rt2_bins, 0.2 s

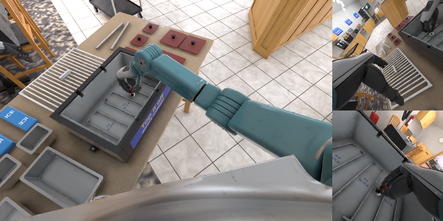R 557 47 50, 0 0 -100, 63 78 0, 8, tips 15 35 124, 24 56 125, 6 60 126. L 597 400 193, 0 0 -100, -82 57 0, 96, tips 15 12 123, 21 -106 124, 4 -106 125. Base. Head -12 60. Camera 119 -14 578, 49 -11 -86, -21 -98 0

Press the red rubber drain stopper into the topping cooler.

0 128 128 125 128 128 128 255 128 128 128 128 128 128 128 128 128 128 128 128 128 128 128 0 128 128 128 128 128 128 128 128 128 128 128 128 128 128
